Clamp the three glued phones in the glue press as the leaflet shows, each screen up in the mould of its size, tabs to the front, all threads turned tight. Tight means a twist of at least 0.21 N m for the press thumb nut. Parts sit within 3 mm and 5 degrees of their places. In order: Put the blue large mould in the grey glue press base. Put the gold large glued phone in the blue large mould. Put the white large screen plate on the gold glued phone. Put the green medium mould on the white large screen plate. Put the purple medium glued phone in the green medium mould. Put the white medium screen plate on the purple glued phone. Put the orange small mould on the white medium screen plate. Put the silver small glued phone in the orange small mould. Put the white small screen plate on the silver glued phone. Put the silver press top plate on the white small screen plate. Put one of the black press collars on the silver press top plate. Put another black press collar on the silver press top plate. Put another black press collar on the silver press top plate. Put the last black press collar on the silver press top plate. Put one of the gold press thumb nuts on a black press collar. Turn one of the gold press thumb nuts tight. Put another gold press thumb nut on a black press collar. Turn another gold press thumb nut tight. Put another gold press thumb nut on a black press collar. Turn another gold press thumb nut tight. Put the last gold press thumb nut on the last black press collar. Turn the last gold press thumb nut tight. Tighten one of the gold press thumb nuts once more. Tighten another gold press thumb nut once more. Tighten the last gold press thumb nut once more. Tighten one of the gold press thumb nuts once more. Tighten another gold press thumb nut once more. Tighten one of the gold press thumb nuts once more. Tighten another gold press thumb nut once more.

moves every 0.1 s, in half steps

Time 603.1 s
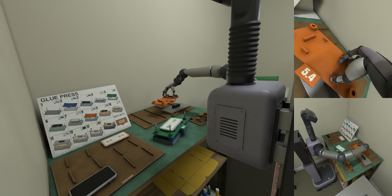C514 R534562498485597483415496553051t511505605i517551603m503587605r489567602e609521438

R577482490496486499500
R550486493498490500500
hold
Rt501532494
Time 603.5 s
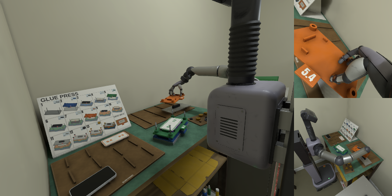C514 R545560496486597481412496547051t511505605i517551603m503587605r489567602e616523436

hold
hold
B499502500
B494508500
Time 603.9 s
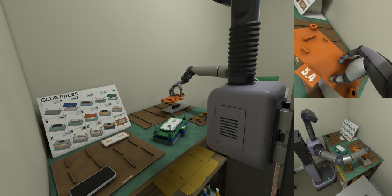C514 R545560496486597481412496546051t511505605i517551603m503588605r489568602e615522435

B487518500
R499494492500500500500 B480529500
B475538499
B470544499
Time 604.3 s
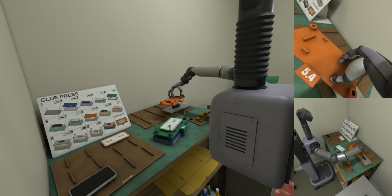C514 R540560480486597481412496547051t511505605i517551603m503588605r489568602e612522422

Rt502531494r499500501 B466548499
B464551499
B464552499
B465551500
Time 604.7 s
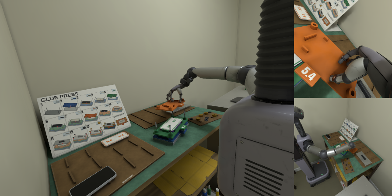C514 R533560453486597481412496547051t512505605i517551603m503588605r489567602e604523396

B467548500
B470544499
R500498500 B474538499
B479530500
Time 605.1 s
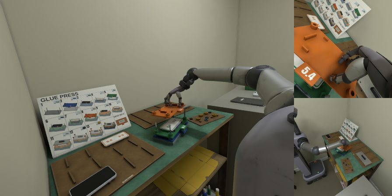C514 R527560432486597481412496547051t513505605i517551603m503588605r489567602e597523373

B486520500
B493510500
hold
hold
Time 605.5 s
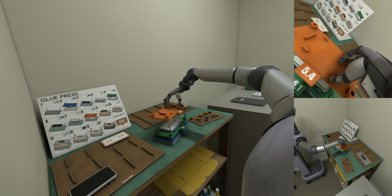C514 R525560427486597481412496547051t513505605i517551603m503588605r489567602e595523366

hold
hold
hold
R501498496
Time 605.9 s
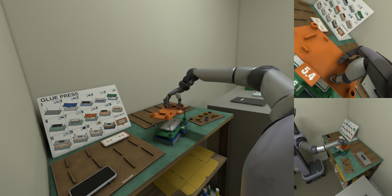C514 R525560427486597481412496547051t513505605i517551603m503588605r489567602e595522366

R503500492
R504502489502500500500
R505502487
R505502487502502498500
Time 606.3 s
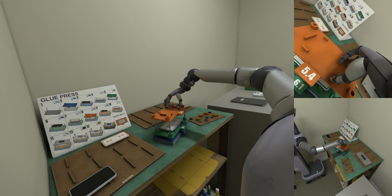C514 R526561426486597482412496547051t513505605i517551603m503588605r489567602e597523366

R506502487502502498500
R506502487m502469497
R505502487502500498500
R504504489
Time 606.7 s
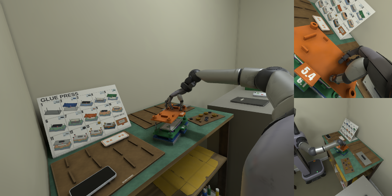C514 R527562424487598483412496548051t513505605i517551603m504587605r489567602e600524364

R504506489502500498500
R503508492
R501510494
R500510498
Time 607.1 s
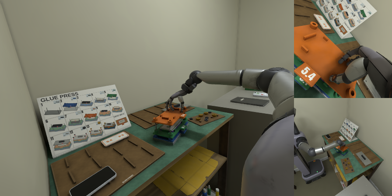C514 R528564423487598484412496548051t513505605i517551603m504587605r489567602e601525364

R498510498
R498510498
R500512498
R498498498500500500500
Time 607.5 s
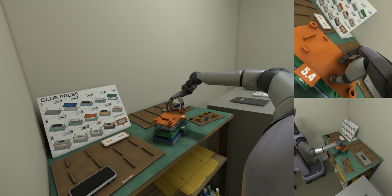C514 R528564423487598485412496548051t512505605i517551603m504587605r489568602e602525364

hold
hold
hold
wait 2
R500496498
